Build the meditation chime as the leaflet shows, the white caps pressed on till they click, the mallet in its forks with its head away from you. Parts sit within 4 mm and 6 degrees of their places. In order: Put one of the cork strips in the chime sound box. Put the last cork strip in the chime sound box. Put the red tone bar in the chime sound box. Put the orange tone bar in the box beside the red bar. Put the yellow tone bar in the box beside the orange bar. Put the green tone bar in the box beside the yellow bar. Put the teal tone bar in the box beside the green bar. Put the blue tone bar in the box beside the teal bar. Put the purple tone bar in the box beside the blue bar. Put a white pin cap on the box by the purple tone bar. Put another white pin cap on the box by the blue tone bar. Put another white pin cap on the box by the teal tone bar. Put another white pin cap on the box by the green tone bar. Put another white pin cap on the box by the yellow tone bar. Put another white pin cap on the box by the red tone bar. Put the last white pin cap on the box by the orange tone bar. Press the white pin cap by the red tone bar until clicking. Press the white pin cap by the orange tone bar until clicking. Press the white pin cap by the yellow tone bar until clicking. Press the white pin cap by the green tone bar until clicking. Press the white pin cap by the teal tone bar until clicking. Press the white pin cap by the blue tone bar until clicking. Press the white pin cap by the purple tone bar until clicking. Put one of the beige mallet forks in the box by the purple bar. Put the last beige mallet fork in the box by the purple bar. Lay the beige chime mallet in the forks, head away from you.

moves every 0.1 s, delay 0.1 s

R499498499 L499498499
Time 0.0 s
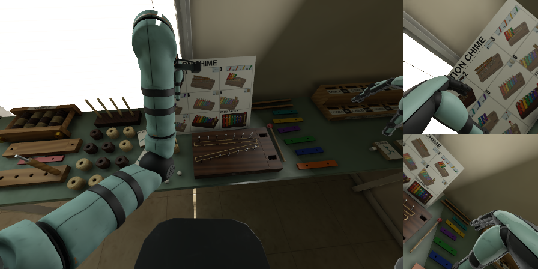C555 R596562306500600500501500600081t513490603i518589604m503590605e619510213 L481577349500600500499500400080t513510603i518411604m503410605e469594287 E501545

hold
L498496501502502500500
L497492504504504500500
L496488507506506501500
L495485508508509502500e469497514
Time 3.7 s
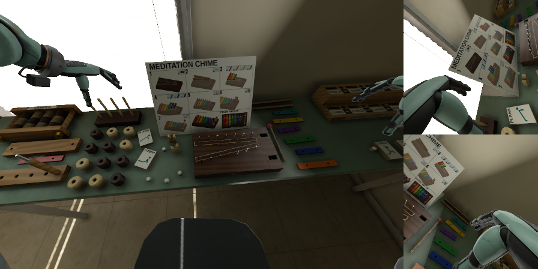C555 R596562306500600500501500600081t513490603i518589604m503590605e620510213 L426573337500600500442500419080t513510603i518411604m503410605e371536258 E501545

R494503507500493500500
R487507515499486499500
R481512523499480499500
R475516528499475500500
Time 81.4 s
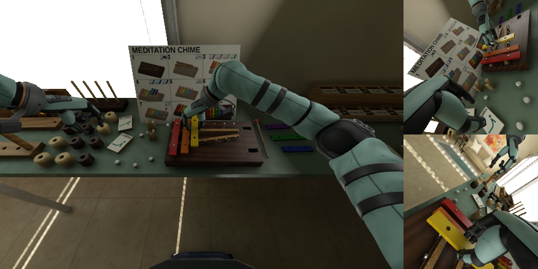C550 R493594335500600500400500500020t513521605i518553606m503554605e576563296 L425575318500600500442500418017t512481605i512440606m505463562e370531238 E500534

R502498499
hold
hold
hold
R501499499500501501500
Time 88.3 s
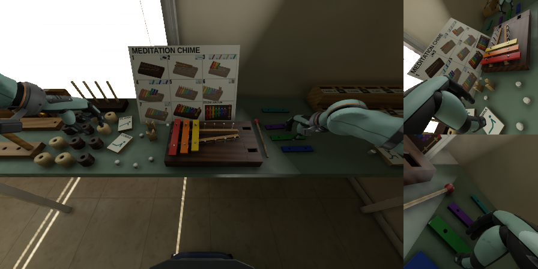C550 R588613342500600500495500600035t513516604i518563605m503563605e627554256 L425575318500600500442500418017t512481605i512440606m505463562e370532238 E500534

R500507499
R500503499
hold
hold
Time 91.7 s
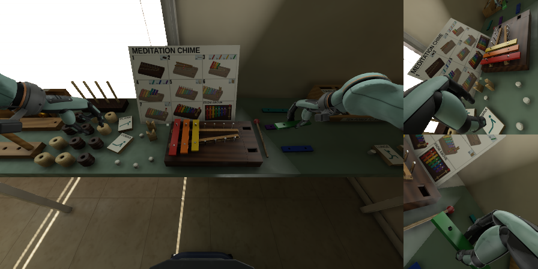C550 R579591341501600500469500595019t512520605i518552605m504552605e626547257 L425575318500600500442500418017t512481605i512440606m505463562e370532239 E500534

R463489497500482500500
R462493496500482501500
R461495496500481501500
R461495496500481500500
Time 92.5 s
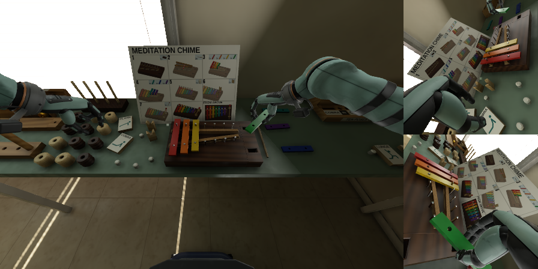C550 R545587339500600500422500563019t512520605i518552605m504552605e615553274 L425575318500600500442500418017t512481605i512440606m505463562e370532238 E500534

R462495496500482500500
R461495496500482501500
R461495496500482501500
R462495497500482500500
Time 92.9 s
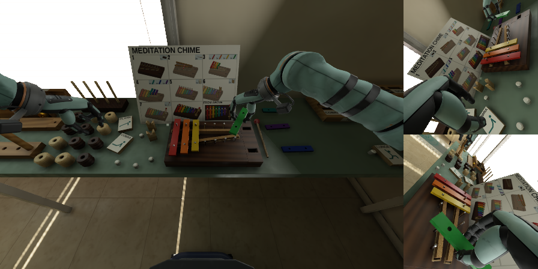C550 R527585338500600500408500539019t512520605i518552605m504552605e604556284 L425575318500600500442500418017t512481605i512440606m505463562e370532238 E500534

R462496497500482500500
R462497496500482501500
R462501496501483501500
R463507496501484500500
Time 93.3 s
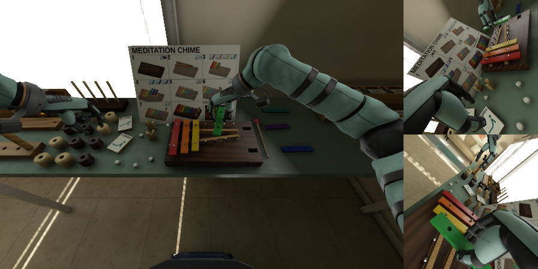C550 R510585337500600500401500512019t512520605i518552605m504552605e589557292 L425575318500600500442500418017t512481605i512440606m505463562e370532238 E500534

R472515497500488500500
R486522498500494501500
R497519498
R502508498
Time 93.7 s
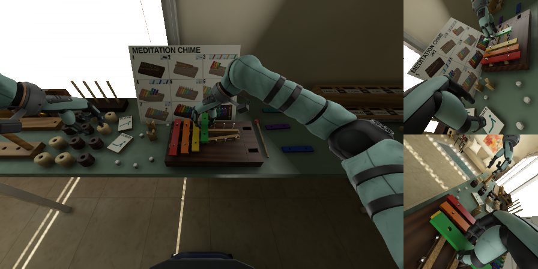C550 R502593336500600500400500500019t512520605i518552605m504552605e582563294 L425575318500600500442500418017t512481605i512440606m505463562e370531238 E500534

hold
hold
hold
hold
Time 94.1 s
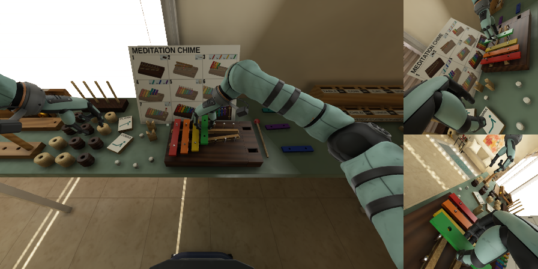C550 R502594336500600500400500500019t512520605i518552605m504552605e582563294 L425575318500600500442500418017t512481605i512440606m505463562e370531238 E500534

hold
R502498499
R502498499
R502499499
hold
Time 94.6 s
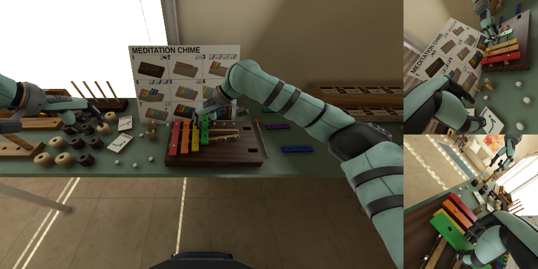C550 R502594336500600500400500500019t512520605i518552605m504552605e582563294 L425575318500600500442500418017t512481605i512440606m505463562e370531238 E500534

R501498499
R501498499
R501499498501499499500
R502501498502497499500
R502502498
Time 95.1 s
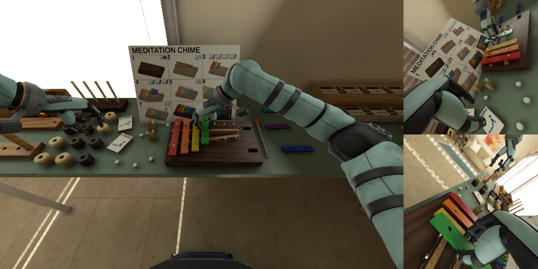C550 R502594336501600501400501499019t512520605i518552605m504552605e582563294 L425575318500600500442500418017t512481605i512440606m505463562e370531238 E500534

R501503498
R501504499
R501504499
R500503499
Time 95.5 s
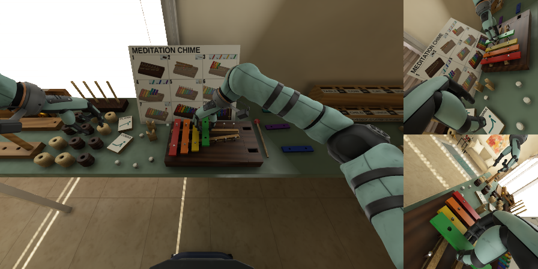C550 R503597336501600502400501498019t512520605i518552605m504552605e582565294 L425575318500600500442500418017t512481605i512440606m505463562e370532238 E500534

R500503499t502513497
R501503499
R501504498
R501504498
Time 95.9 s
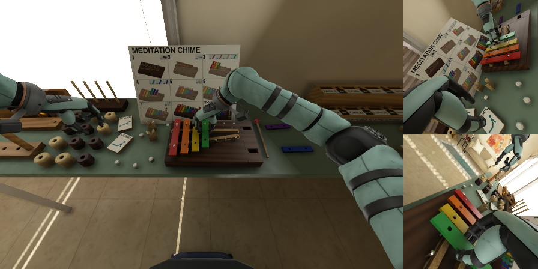C550 R503599336501600501400501498019t513520605i518552605m504552605e582566294 L425575318500600500442500418017t512481605i512440606m505463562e370531238 E500534

R501503499
R501501499
hold
hold
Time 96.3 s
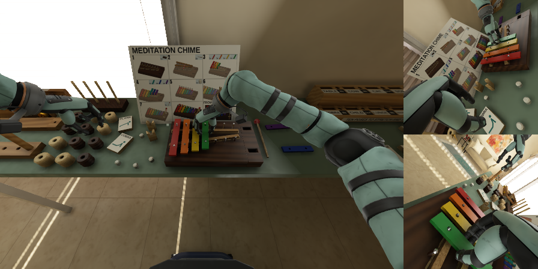C550 R503601336501600502400501498019t513520605i518552605m504552605e582567294 L425575318500600500442500418017t512481605i512440606m505463562e370532238 E500534

R501499499t501507499i500497500m500498500
Rt501500500i500500501m500499500
R502499499t500499500i500501500m500501500
Rt500498500i500502500m500502500
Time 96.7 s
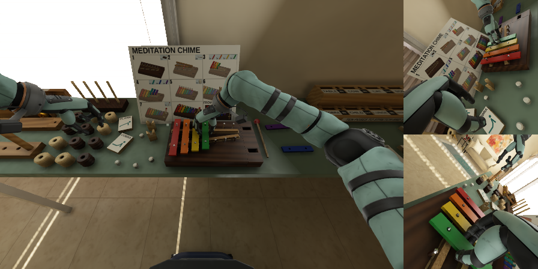C550 R503601336500600502400500498022t513519605i518553606m504552605e582567294 L425575318500600500442500418017t512481605i512440606m505463562e370532238 E500534

R502499499t500498500i500502499m500503500
R503498499t500497500i500503500m500503500
R502495499t500495500i500508500m500511500
R501492499t500497500i500508500m500511500
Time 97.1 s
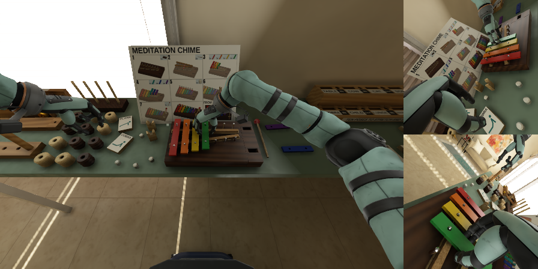C550 R503600336501600501400501498029t513516605i518558606m504557605e583567293 L425575318500600500442500418017t512481605i512440606m505463562e370532238 E500534

R501488499t500499500m500508500
R502484499i500502500m500502500
R503475500500502500500m500499500
R506468502500505500500m500498500
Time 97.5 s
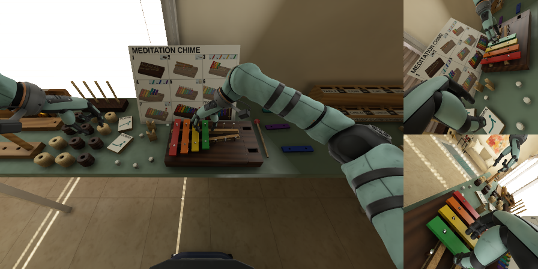C550 R504593336501600502400501499036t513515605i518563606m504564605e583562294 L425575318500600500442500418017t512481605i512440606m505463562e370531238 E500534

R517473507500511500500
R529483514500516501500
R535493518500518501500t500501500
R537500518500519500500
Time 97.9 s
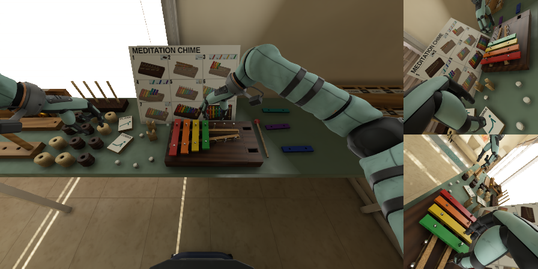C550 R514585342500600501402500521036t513515605i518563606m504563605e591557292 L425575318500600500442500418017t512481605i512440606m505463562e370532238 E500534

R537503518500519500500e520496491
R536504518500519500500
R535504518500519500500
R535505518500519500500
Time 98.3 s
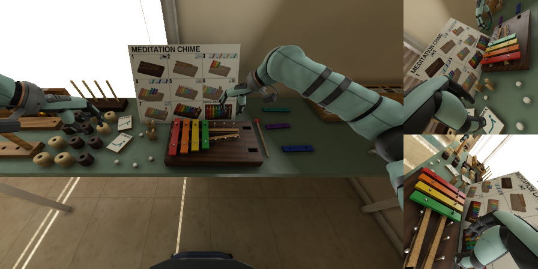C550 R530587350500600501413500549035t513515605i518563606m504563605e600556287 L425574318500600500442500418017t512481605i512440606m505463562e370531238 E500534

R536505518500519500500
R536504518500519500500
R536505518500519500500
R536505518500519500500
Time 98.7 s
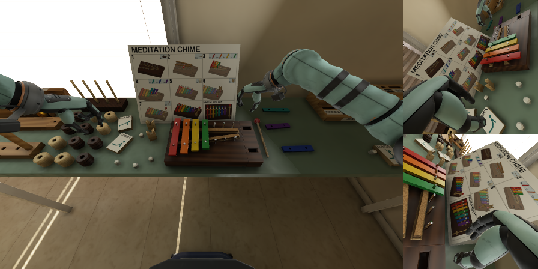C550 R548590360500600500433500574035t513515605i518563606m504563605e605555283 L425574318500600500442500418017t512481605i512440606m505463562e370531238 E500534

R536504518501518500500
R535504518501518500500
R535505518500519499500
R535505518500519499500
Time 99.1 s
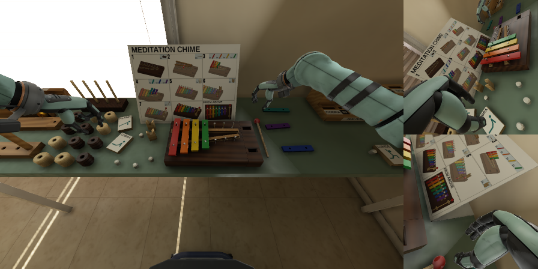C550 R562593367500600500454500589035t513515605i518563606m504563605e607555282 L425574318500600500442500418017t512481605i512440606m505463562e370531238 E500534

R535504518501519500500
R536505518501519500500
R535506518500519499500
R534507518500519499500
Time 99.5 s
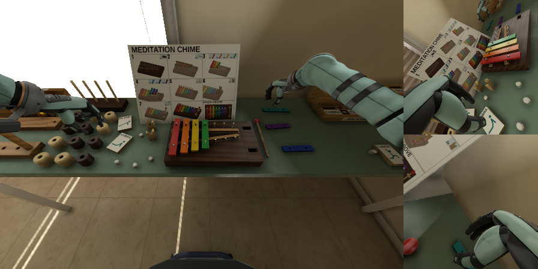C550 R578596376500600500482500598035t513515605i518563606m504563605e605556283 L425574318500600500442500418017t512481605i512440606m505463562e370531238 E500534

R533514518501517500500
R530521516501514500500
R519526509500508499500
R507525502
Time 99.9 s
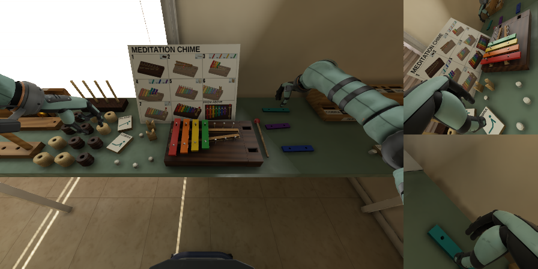C550 R590605383500600499502501600035t513515605i518563606m504563605e600559286 L425574318500600500442500418017t512481605i512440606m505463562e370531238 E500534

R500515499
hold
hold
hold
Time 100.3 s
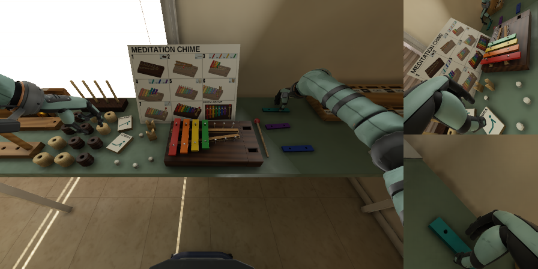C550 R591609383500600500502500600035t513515605i518563606m504563605e599561286 L425574318500600500442500418017t512481605i512440606m505463562e370531238 E500534

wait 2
R499498498
hold
R499498498
hold
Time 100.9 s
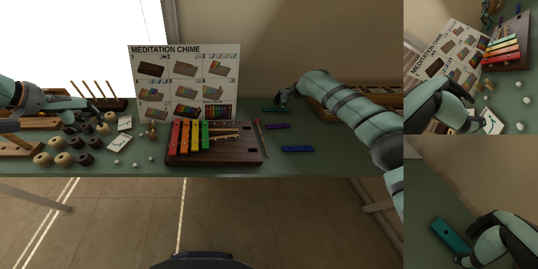C550 R590609383500600500502500600035t513515605i518563606m504563605e599561286 L425574318500600500442500418017t512481605i512440606m505463562e370531238 E500534

hold
hold
R500505499
R501511499501501501500
R501511499
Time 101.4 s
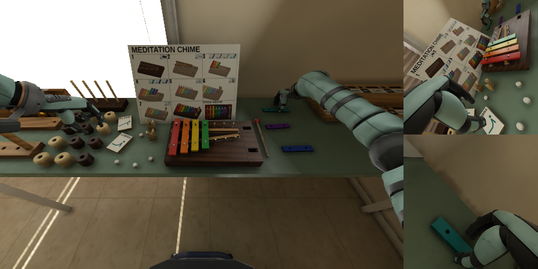C550 R590612383500600500503500600035t513515605i518563606m504563605e599563286 L425574318500600500442500418017t512481605i512440606m505463562e370531238 E500534

R500508499
hold
hold
R500501498
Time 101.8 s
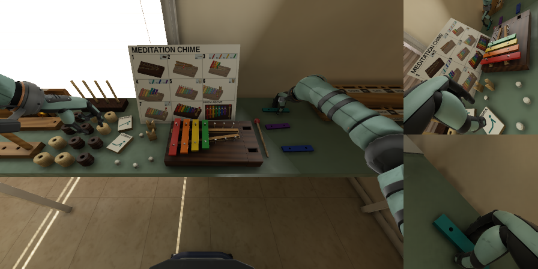C550 R590614384499600500503500600034t512516605i518563606m504563605e598564287 L425574318500600500442500418017t512481605i512440606m505463562e370531238 E500534

hold
Rt500503500i500496500m500497500
Rt500506500i500494500m500495500
Ri500494500m500495500
Rt501506500i500494500m500495500
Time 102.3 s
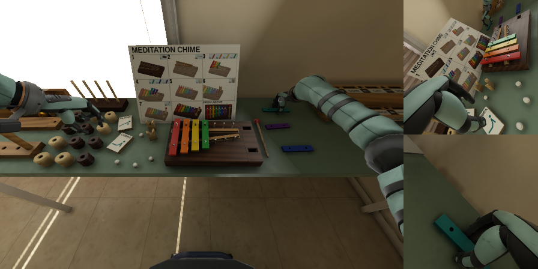C550 R590614383499600500503500600028t512517605i518558606m504559605e599564287 L425574318500600500442500418017t512481605i512440606m505463562e370531238 E500534

Rt501507500i500494500m500495500
Rt500507500i500494500m500495500
Rt500508500i500493500m500495500
Rt500503499i500499499m500494500
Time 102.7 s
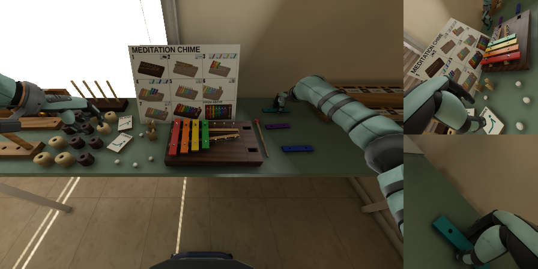C550 R590614384499600500503500600021t512520606i518553606m504554606e598564287 L425574318500600500442500418017t512481605i512440606m505463562e370532238 E500534

Rt501508498i499496498m500499499
Rt501512496i499494497m500498498
Rt502516496i499492498
hold
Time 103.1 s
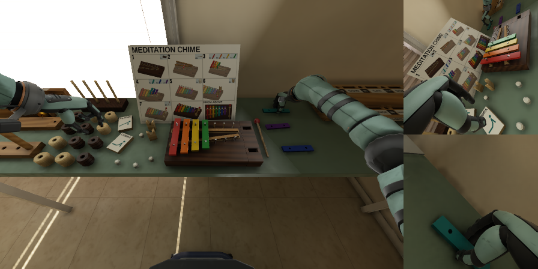C550 R590614383499600500503500600020t512520605i518552605m504553605e598564287 L425574318500600500442500418017t512481605i512440606m505463562e370531238 E500534

Rm500497499
Rt501514497
hold
R501498499
R501486499
R500470498500499500500e502484501
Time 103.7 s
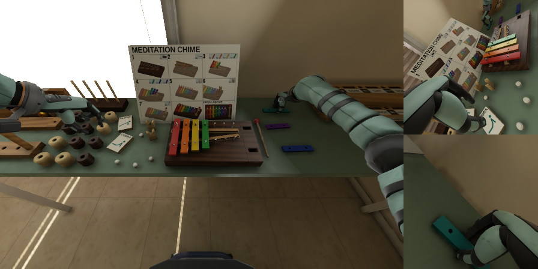C550 R590613383499600500503500600019t512521605i518553606m504554605e599563286 L425574318500600500442500418017t512481605i512440606m505463562e370531238 E500534

R497459495500494500500e504480500
R494455492500489500500
R488461487500486500500
R481470482500483500500
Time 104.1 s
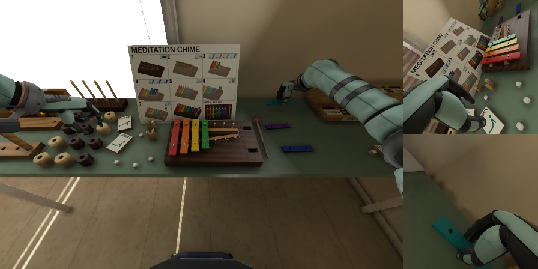C550 R588596381500600500491500600019t512521605i518553606m504554605e603555285 L425574318500600500442500418017t512481605i512440606m505463562e370531238 E500534

R477480478500482500500
R474487475500482500500
R472492473500482501500
R472495472499482501500
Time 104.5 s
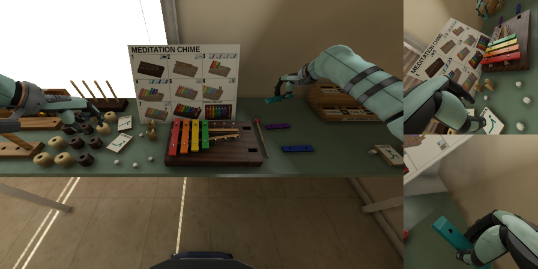C550 R577589372500600501465499594019t512521605i518553606m504554605e609554280 L425574318500600500442500418017t512481605i512440606m505463562e370531238 E500534

R472496472499482500500
R471496473500482500500
R470496474499482501500
R471496474499482501500
